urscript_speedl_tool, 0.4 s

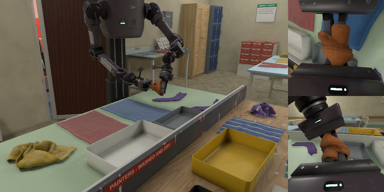R 92 385 1314, 88 17 -45, -45 -7 -89, 11. L 118 400 1300, -17 93 -33, 42 37 83, 17. Base. Camera 562, 0 31 95, 100 0 0

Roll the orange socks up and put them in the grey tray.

speedl(in_tool([0.000, 0.000, 0.000, 0.00, 0.00, 0.00]), a=5) # right
rq_move(229) # right
speedl(in_tool([-0.001, 0.000, 0.000, 0.00, -0.02, 0.00]), a=5) # left
rq_move(86) # left
set_base([0.000, 0.000, 0.000])
